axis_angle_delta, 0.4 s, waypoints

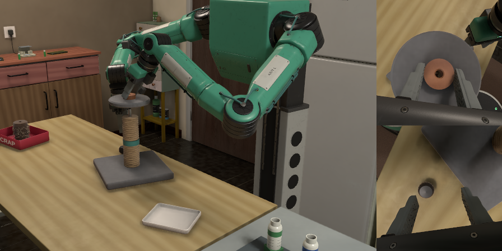R 489 -244 116, -2 13 -99, 65 75 9, 63. L 539 -88 292, 24 -50 -83, -90 -44 0, 42. Base. Camera 1204 1216 659, -54 -78 -32, -82 57 0

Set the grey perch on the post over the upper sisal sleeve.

right position: -0.4 -2.4 -4.0; rotation: -0.32 -0.08 0.94 16.6; gripper: 6.4
left position: 0.1 0.1 0.1; rotation: -0.99 0.09 0.14 0.1; gripper: 3.7
base: 0.0 -0.1 0.0
